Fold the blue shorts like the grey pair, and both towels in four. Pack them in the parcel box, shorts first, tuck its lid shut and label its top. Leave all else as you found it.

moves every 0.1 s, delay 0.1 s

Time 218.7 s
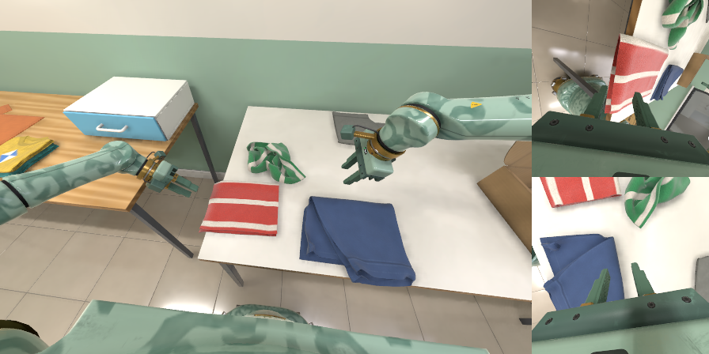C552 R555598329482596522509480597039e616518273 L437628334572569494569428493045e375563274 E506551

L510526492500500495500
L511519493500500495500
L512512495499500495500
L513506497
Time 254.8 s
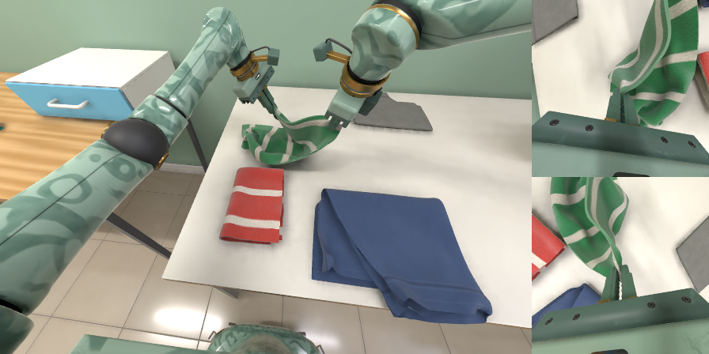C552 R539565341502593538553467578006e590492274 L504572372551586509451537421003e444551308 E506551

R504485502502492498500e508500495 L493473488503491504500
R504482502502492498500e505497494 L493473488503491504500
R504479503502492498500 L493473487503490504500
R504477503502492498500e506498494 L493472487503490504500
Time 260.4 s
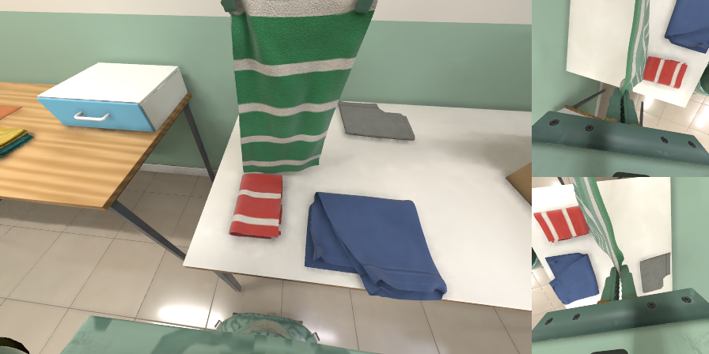C552 R536514348493595530510470595006e580484275 L484513353519594528490530405003e425501302 E506551

R500479500e494482497 L500479500e505479493
R500480500e494482497 L500480500e505480494
R500480500e494483497 L500480500e505480494
R500482500e495484498 L500481500e505481495
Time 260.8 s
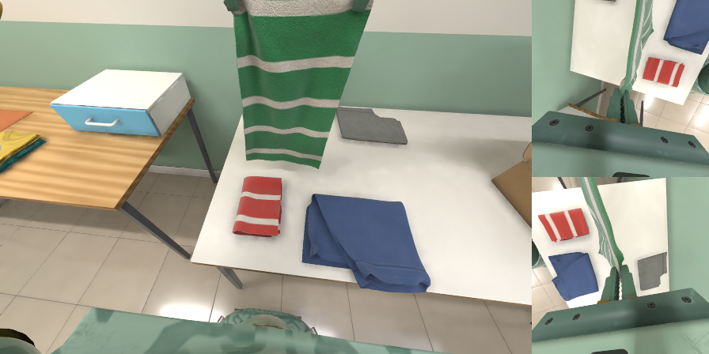C552 R536514353493595530510470595006e577486278 L485514357519594528490530405003e428501303 E506551

R500484501e495485499 L500484500e504483496
R500488501e497486500 L500488501e503486497
R500494501e499492500 Le502493500
Re501498502
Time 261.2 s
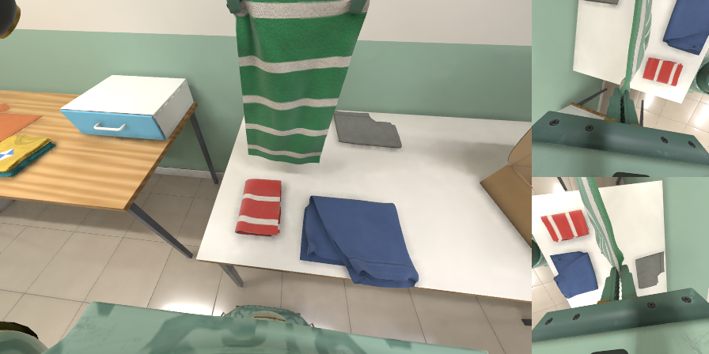C552 R537516357493595530510470595006e576487281 L485515361519594528490530405003e430502305 E506551

L500500500
L500498500499500500500
R500498498499500500500
hold
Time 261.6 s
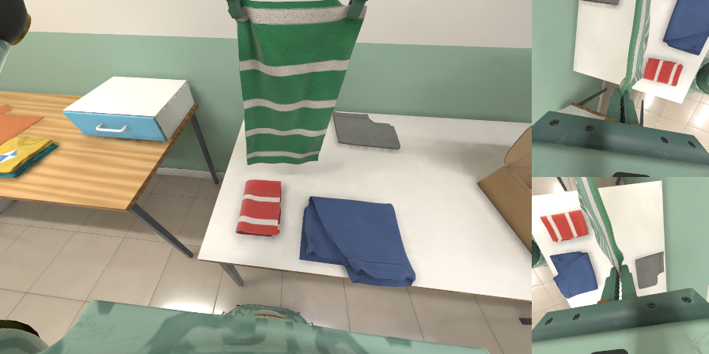C552 R537517358493595530510470595006e576489282 L485517362519594527490530405003e430503305 E506551

hold
hold
hold
hold
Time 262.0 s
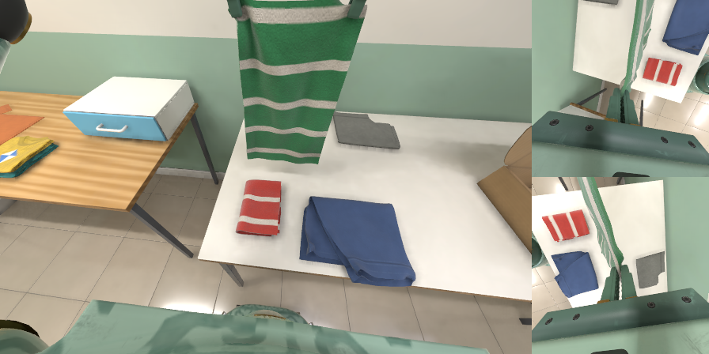C552 R537517357493595529510471595006e576489282 L485517362519594527490529405003e430503305 E506551

hold
hold
hold
hold
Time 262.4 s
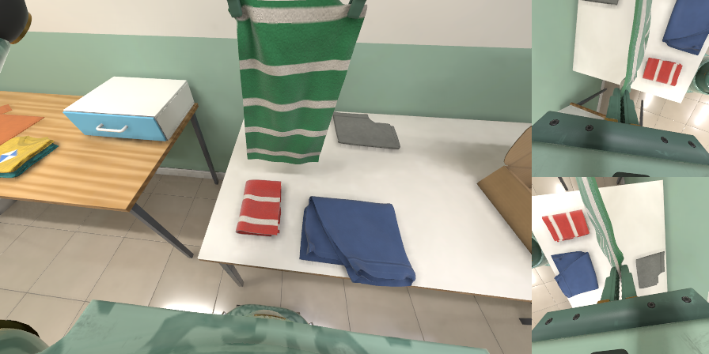C552 R537517357493595530510471595006e576489282 L485517362519594527490529405003e430503305 E506551

hold
hold
hold
hold
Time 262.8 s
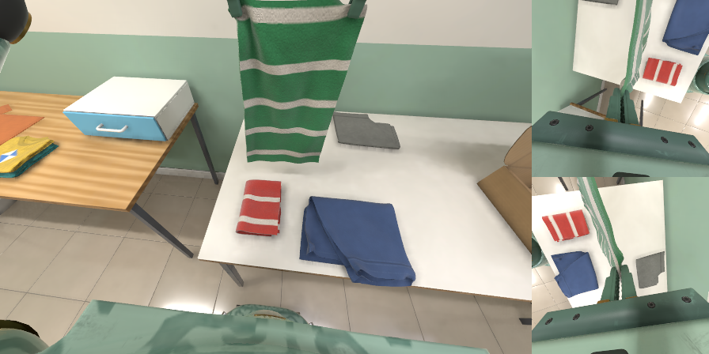C552 R537517357493595530510471595006e576488282 L485517362519594527490529405003e430503305 E506551

hold
hold
hold
hold
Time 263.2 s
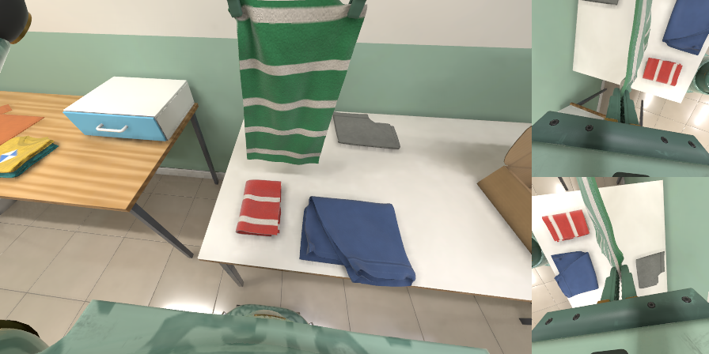C552 R537517357493595530510471595006e576488282 L485517362519594527490529405003e430503305 E506551

hold
hold
hold
hold
